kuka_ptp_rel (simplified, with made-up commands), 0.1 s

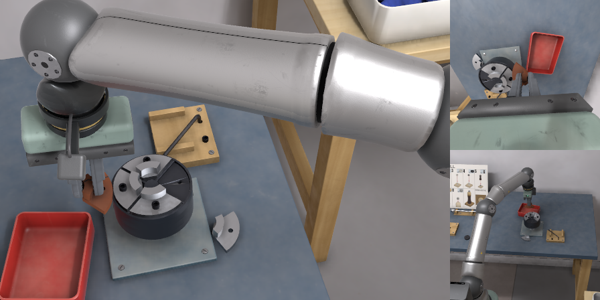R joints 4 51 -38 52 29 81 59, 678 -230 152, 6 -3 -100, 100 -3 6, 12. Torso joints 469. Camera 637 256 768, -16 -62 -77, -97 24 1

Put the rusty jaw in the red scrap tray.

PTP_REL {A1 0.93, A2 3.11, A3 0.82, A4 -4.31, A5 0.74, A6 -0.06, A7 1.59}
GRIP(6.9)
